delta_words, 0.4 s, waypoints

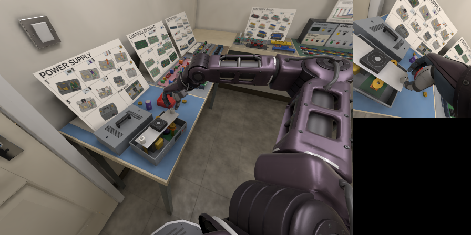R -19 352 411, 0 100 0, -81 0 58, 25, tips 12 20 105, 20 58 106, 6 58 105, -8 34 55, -18 32 50. Base. Head -31 46. Camera 483, 0 72 70, 100 0 0

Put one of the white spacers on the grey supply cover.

R right 1 down 23 near 1 open 1t500500500i500500500m500500500r499500500l501500499 B500500500
